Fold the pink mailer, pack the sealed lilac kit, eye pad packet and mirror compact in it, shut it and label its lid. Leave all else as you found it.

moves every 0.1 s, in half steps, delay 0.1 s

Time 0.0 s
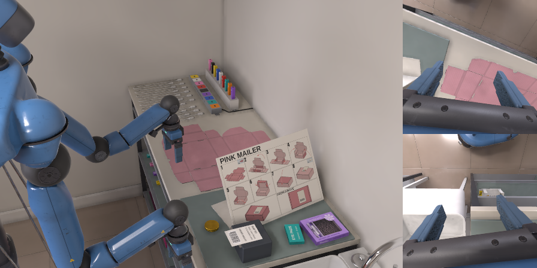C533 R477783497500600500453500588094e407745466 L467763625500600500453500588094e400728587

hold
B501502500
B504506500
B508512499
B512518499
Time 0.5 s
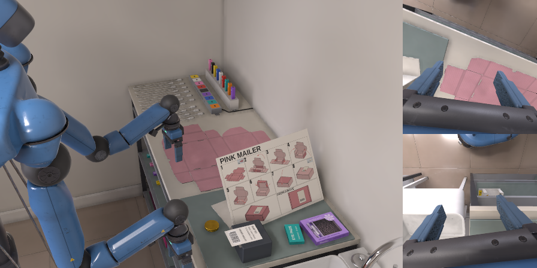C533 R478783498500600500453500588094e407745467 L467763626500600500453500588094e401728588

B516524499
B519529499
B523534498
B526539498
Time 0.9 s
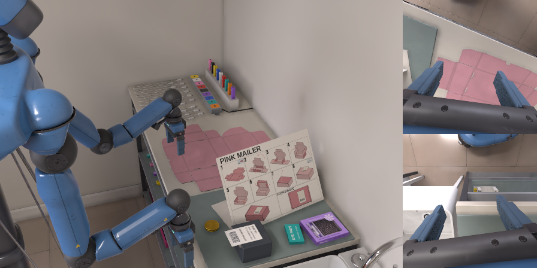C533 R479783512500600500453500588094e408745479 L469763640500600500453500589094e402728600

B528543497
B530547497
B533550497
B534552498
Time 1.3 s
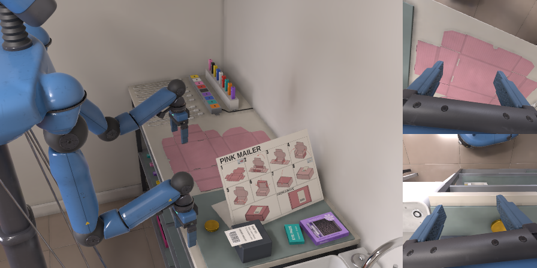C533 R481783534500600500454500589094e410745501 L472763662500600500454500589094e405728622

B535553498
B536555497
B537555497
B537555497
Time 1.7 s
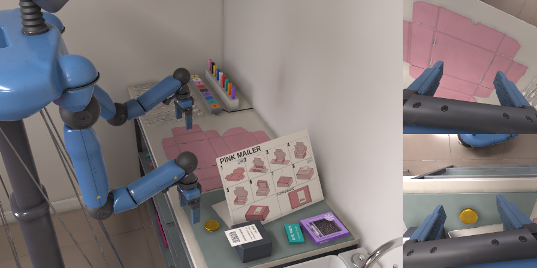C533 R484783563500600500455500589094e413745529 L476763690500600500455500589094e409728650

B536554497
L500500500 B534552497
B533550497
B531547498
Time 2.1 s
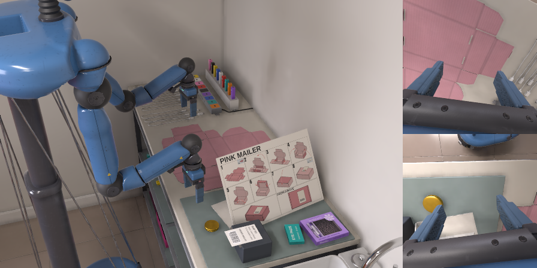C533 R488783590500600500456500590094e416745557 L481763718500600500456500590094e413728678

B529544498
B526540498
B523535498
B520530498
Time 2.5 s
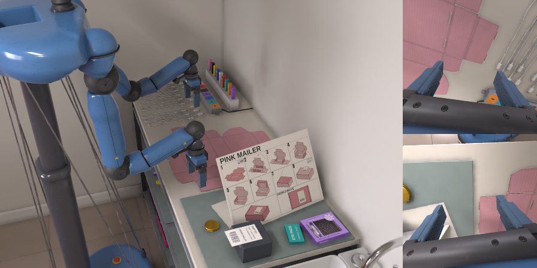C533 R490783612500600500456500590094e418745581 L484763740500600500456500590094e416728702

B517525498
B513520499
B509514500
B505508500
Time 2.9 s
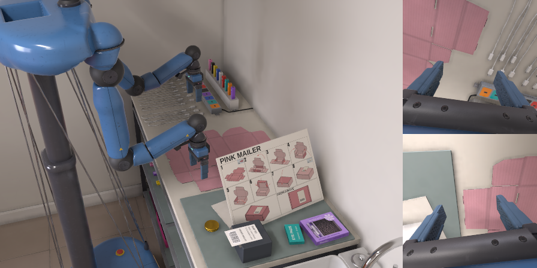C533 R492783624500600500456500590094e420745594 L486763752500600500457500590094e419728715

hold
hold
R523506509502502498460 L509514489502502498460
R553512526503504494460 L520538486504506496460
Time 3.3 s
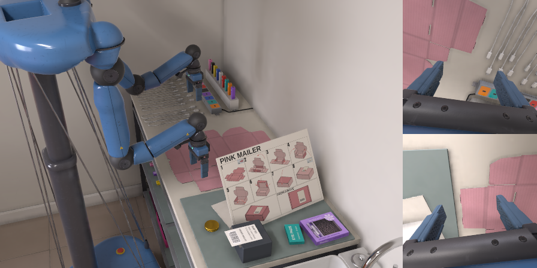C533 R493783625500600500457500590094e420745597 L487763752500600500457500590094e419728717

R578518543503508492460 L533560486503508494460
R593522553503510492500 L540572483503510492500
R599524557503510492460 L544578479503512492460
R599522553503510494460 L543578475503512494460
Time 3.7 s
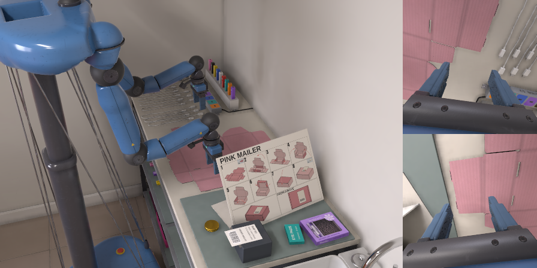C533 R511788635506600502462500593060e433744602 L494777748505600502463500593066e419729715

R594522549504510496460 L539574475501510494460
R586524546504510498460 L534570478502510496460
R558532531502508498460 L520558486502506498470
R528536515500504498463 L507542495
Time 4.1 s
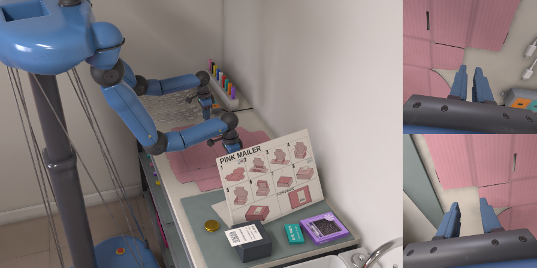C533 R531794645508600503470499595030e451738610 L502794743508600503471499596008e423727713

R507524505 L500522500
hold
R496500498
hold
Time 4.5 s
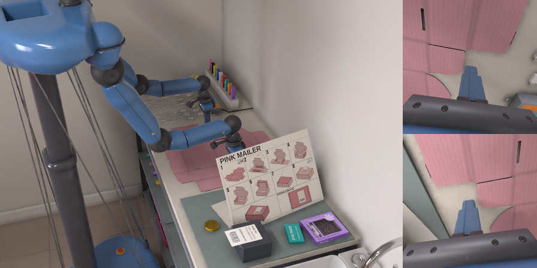C533 R532798647508600503470500596000e455736612 L502798743508600503470499596000e424726713

hold
hold
hold
hold
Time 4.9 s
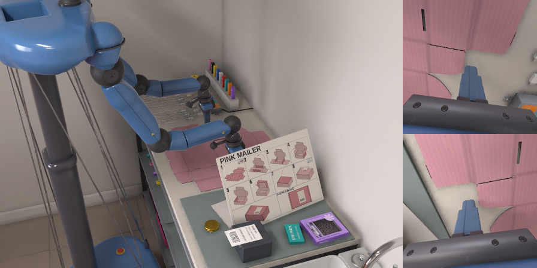C533 R532798646509600503470500596000e454736612 L502798743508600503470499596000e424726713

L500498500
L500498502
hold
hold
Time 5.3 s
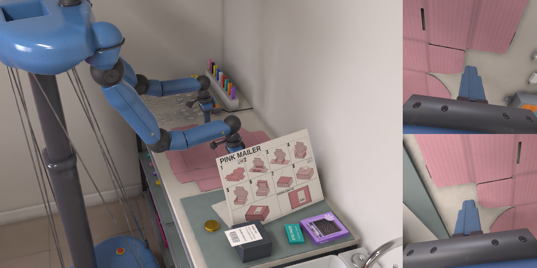C533 R532798646509600503470500596000e454736612 L502798743508600503470499596000e424726713

hold
R500528504498500504500 L500528500498500504500
R501552506497500508500 L500552500497502506500
R500546504 L502548500496502504500
R502530504 L502530500
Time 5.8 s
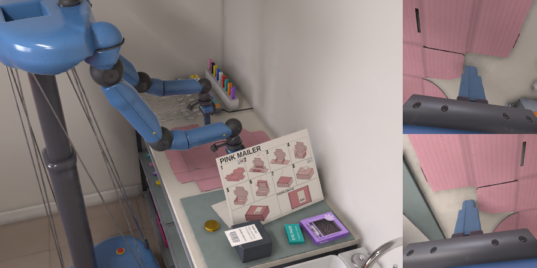C533 R532804647505600502470500596000e457735613 L502804743506600502471500596000e428723715

R500516502 L500514500
L500506498
R498506504 L500506496
R497506508 L501506492
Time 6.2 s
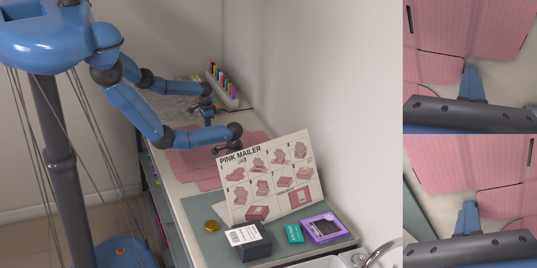C533 R532807647505600502471500596000e459734614 L503807743505600501471500596000e431720716

R495506513 L503506488
R494506517 L504506485
R494506521 L501506494
R493506523 L498506504
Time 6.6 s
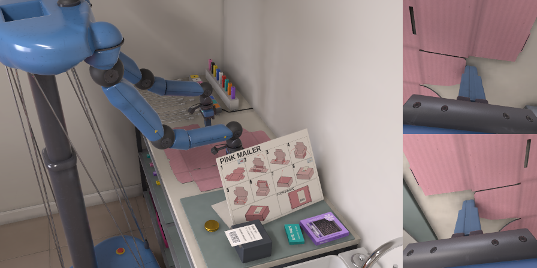C533 R532807649505600501470501596000e458734615 L503807742505600502471500596000e431720715

R491506527 L495506511
R491506529 L496506515
R493506527 L497506510
L499506506
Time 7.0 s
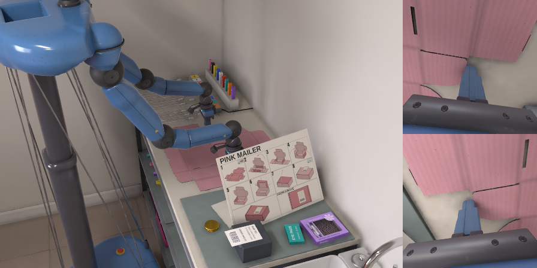C533 R531807650505600500471502596000e458733616 L503807744505600502471500596000e430720716

hold
R496506515
L502504498
R496498515 L502498498
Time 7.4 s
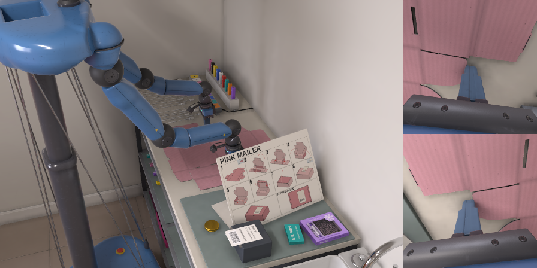C533 R531807651505600500471502596000e458733616 L502807745505600502471500596000e430720717

R496490515 L502490498
R496476515502500500500 L501476494500500500500
R495464513500500498500 L503466488504500502500
R494458515492500497500 L504460479510500503500
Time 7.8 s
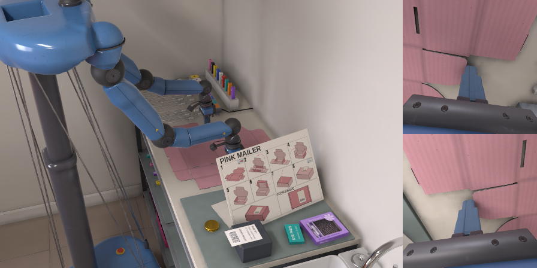C533 R531805653505600499471502596000e458734616 L502805746505600503470499596000e428722716

R492458519483500496500 L505458475517500504500
R491460527479500492500 L509462471521502508500
R493468525479500492500 L509470475521502508500
R502488502500500500500 L500490500500500500500
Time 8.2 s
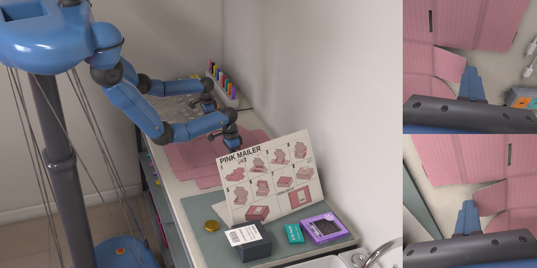C533 R530796656509599487471515595000e457733621 L503796742500599516471485594000e428724710

R511508473525500507500 L491512527475500491500
R512530462541500507500 L488530536462500482500
R508544469547500507500 L491544529457500479500
R502546486539500509500 L495546513462500484500
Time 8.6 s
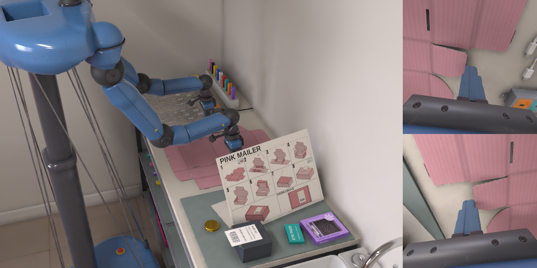C533 R531797652507600500471502596000e456735615 L502797746506600504471498596000e425725714

R498540504528498513500 L502538496469500494500
R496524517521498510500 L504524483477500497500
R495506523519500506500 L508504479481500494500
R492486521519502504500 L507486477483500492500
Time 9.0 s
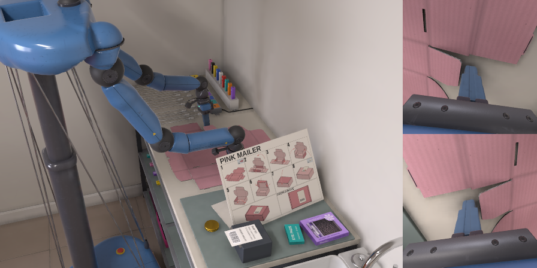C533 R531806652499597524471477593000e458735610 L502806746513597480471523593000e429718723

R490472519520502500500 L506470479485498490500
R489468523520502500500 L503468473484498488500
R487472528518502500500 L504472469485498490500
R488474534512502499500 L510474465489498491500
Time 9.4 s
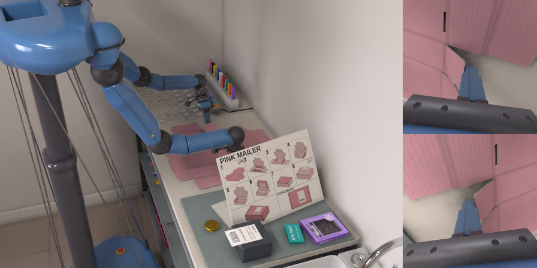C533 R530801657499593538473463589000e455736609 L503801741520593468473536589000e425722723

R489474540506502497500 L513476460497498494500
R486480552493502495500 L516484448510498499500
R481490563479500492500 L519490437521500506500
R477504565471500491500 L518504433527502511500
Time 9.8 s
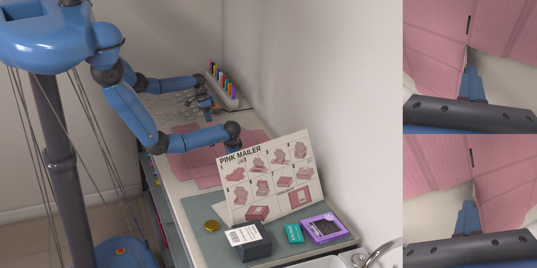C533 R527796666502591541473461588000e452737610 L506796732524591468473538588000e421727717

R479520563467498494500 L519520435530502515500
R486536550468498498500 L516536450530500517500
R490544535468500500500 L514544466526500517500
R494538521474500501500 L508540479520502514500
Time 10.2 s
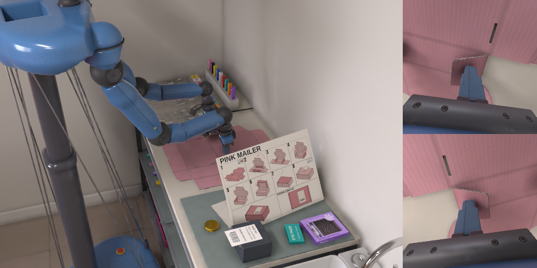C533 R523800679506598518471485594000e455733622 L510799719514598489471515595000e426726707

R497524510484498500500 L503524490513502509500
R498496502498500498500 L500496498504500502500
R498470498507500495500 L498472500497498492500
R500446496509500491500 L498446502499498488500
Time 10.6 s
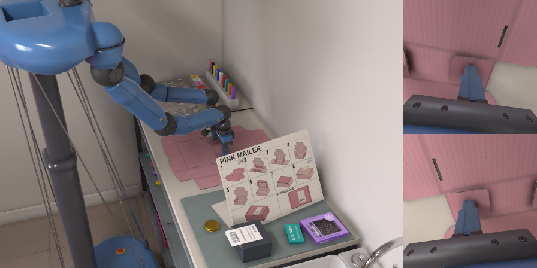C533 R522804682506600505471497596000e458729629 L511804716507600499471503596000e431722704

R495434495507500489500 L492434503501500488500
R470448485502500496500 L468448498500500496500
R444470470499500506500 L437470493499500506500
R431482446495500513500 L412482504497500512500
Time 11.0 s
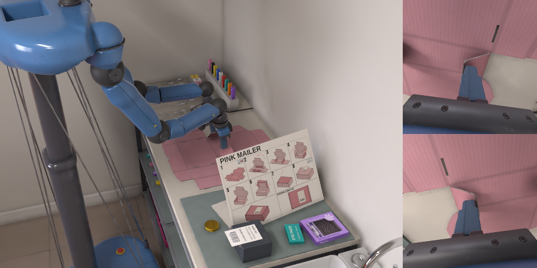C533 R519793680511599509470495595000e451734623 L508793716514599499471505595000e421730702

R430488420493500513500 L396488524498502514500
R456502396493500511500 L404502560499502512500
R488518383493500509500 L422518590501500510500
R506528378493500507500 L434528604501500510500
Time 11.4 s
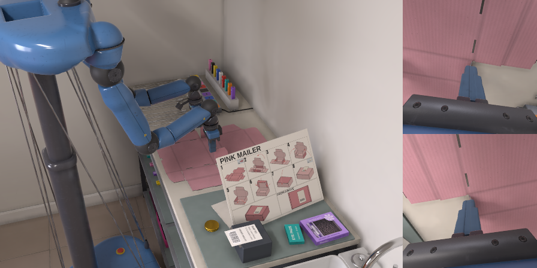C533 R507789664504600506471495596000e441740613 L489789722507600498471504596000e408737703

R514528380493500505500 L442528608501500510500
R516524381492500503500 L446522607503500508500
R513522388494500503500 L447522599
R511522408 L459522579502500502500
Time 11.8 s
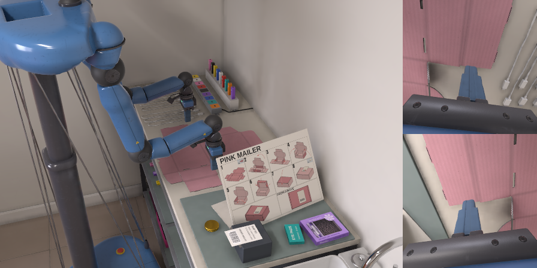C533 R509795638501600502471498596000e436743604 L476795746501600499471501596000e404738709

R511522436 L475520557
R508514467 L487512530
R505506489498500500500 L497506510
hold
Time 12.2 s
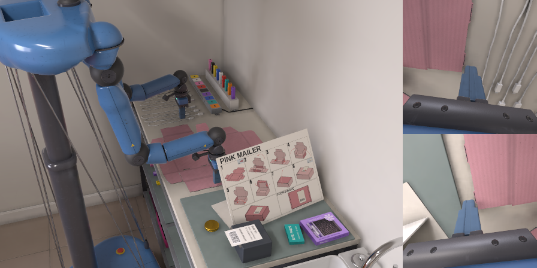C533 R511799624500600501471499596000e434743601 L469799758500600499471501596000e403737714

hold
R500498500 L500498498
hold
L498498498
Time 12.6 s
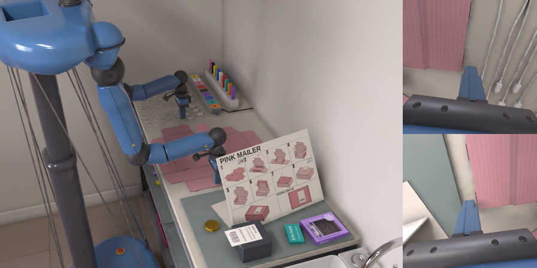C533 R511799623500600500471500596000e435743601 L470799759500600500471500596000e403737714

R500498500 L500498498
hold
hold
hold
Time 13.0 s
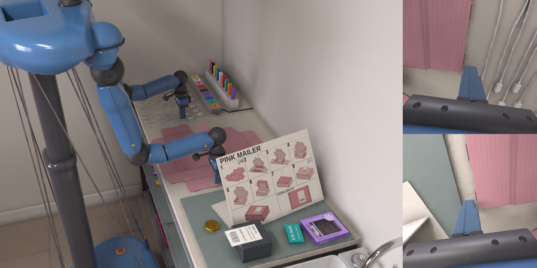C533 R511799623500600500471500596000e435743601 L470799758500600500471500596000e403737714

hold
R479512494500498500500 L475512491500498500500
R458524487 L450526482
R450528484500498498500 L439530479500498500500
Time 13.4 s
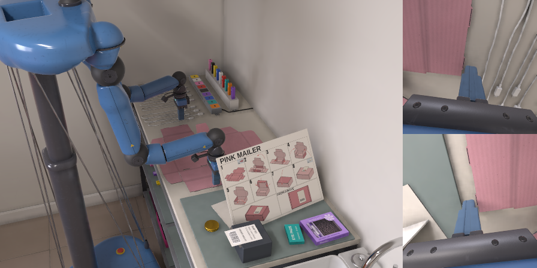C533 R509801623500600500470500595000e433744600 L466801757500600500470500595000e401738713

R454526485500496498500 L446526482500496500500
R471528491 L468526488
R492526497 L491526495
R502516502 L502518500
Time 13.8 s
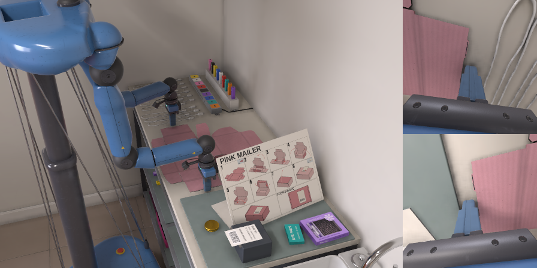C533 R500807620501600500469500595000e424745597 L457807754500600500469500595000e392741708

hold
R503506506 L504506498
R501506510 L505506493
R500506514500500500500 L509506489
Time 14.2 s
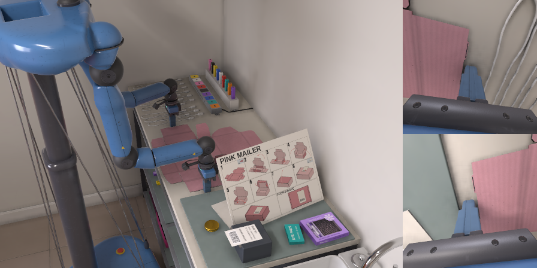C533 R500807620500600500469500595000e424745598 L457807754500600500469500595000e392741708

R498504518 L508506485
L507506487
hold
hold
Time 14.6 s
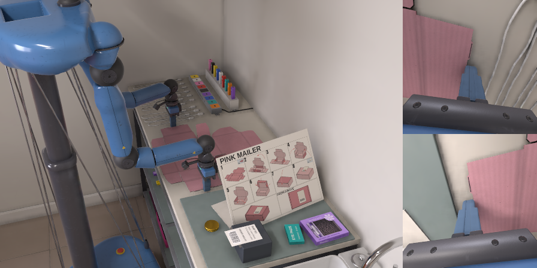C533 R500807622500600499469501595000e424745598 L457807753500600501468499595000e392742707

R501498508 L505498491
R501490508 L505490491
R499476510502500500500 L505478489500500500500
R495466513498500498500 L502468486502500502500
R492462517492500497500 L504462479508502503500
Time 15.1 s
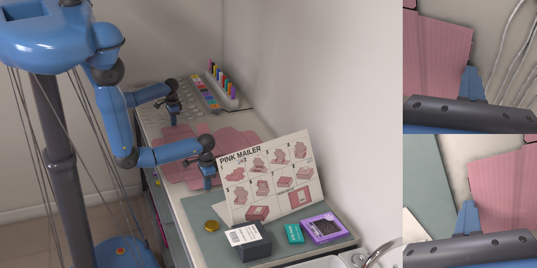C533 R501805622501600498469502595000e424745598 L458805752499600502468498595000e392742706

R490460519485500494500 L505462477515500506500
R491464525477500493500 L507466473523500509500
R490468531471500491500 L510470469527500511500
R490472535471500491500 L512474464527500509500
